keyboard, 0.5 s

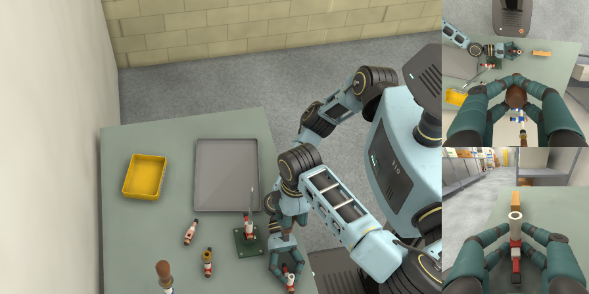R 187 1372 557, 17 34 -93, -98 0 -18, 15, tips 18 -15 130, 19 16 130, -19 16 130, -19 -15 130. L 147 1007 555, 0 100 0, 23 0 -97, 0, tips 21 3 127, 19 -8 130, -19 -5 128, -19 6 129. Base. Camera 1403, -1 80 60, 100 1 0

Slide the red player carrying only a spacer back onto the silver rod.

R> r39 w1 x15 thumb 0 1 -1 index 0 -2 -2 middle 0 -2 -1 ring 0 2 -2
